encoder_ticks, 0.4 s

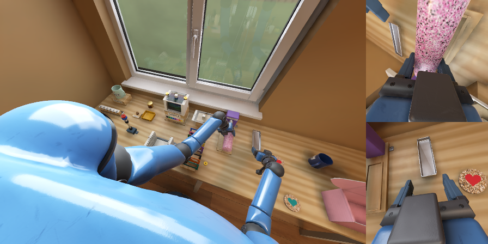R joints 9 7 87 18 -47 -23, 641 -252 74, 76 11 -64, 14 -99 0, 78. L joints -16 31 63 22 -72 -155, 658 -29 96, 27 -45 -85, -15 86 -50, 59. Torso joints 684. Base. Camera 93 36 842, 53 29 -79, 48 -88 0
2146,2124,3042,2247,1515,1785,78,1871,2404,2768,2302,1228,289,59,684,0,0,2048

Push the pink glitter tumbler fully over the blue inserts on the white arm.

2146,2128,3033,2247,1517,1785,78,1880,2445,2696,2305,1265,269,49,684,0,0,2048
